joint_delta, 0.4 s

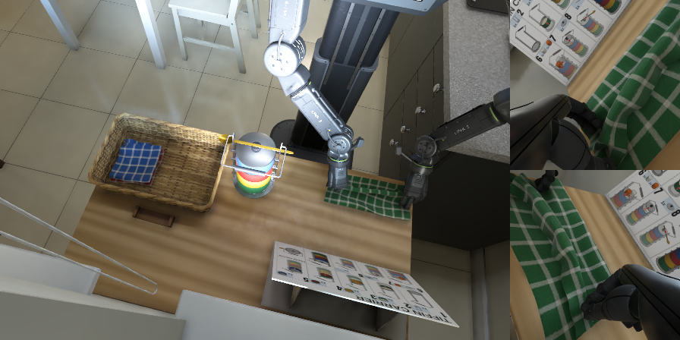R joints 19 3 -78 56 -4 -41 58, 336 49 16, -16 -8 -98, 89 42 -18, 0, tips 13 38 105, 21 41 105, 6 41 106, -8 36 47, -18 35 43. L joints 26 43 -104 74 -35 -44 120, 330 283 14, 6 14 -99, -100 9 -5, 39, tips 13 -13 105, 20 -65 105, 5 -65 105, -8 -34 55, -18 -33 50. Torso joints 942. Base. Camera 839 -158 1069, -42 -6 -91, -22 97 4

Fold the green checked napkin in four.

R499524505567505457495500t501511496i498495498m499494497r500500500l500500500 L523531489559527486473501t500500500i500499500m500500500r500500500l500500500
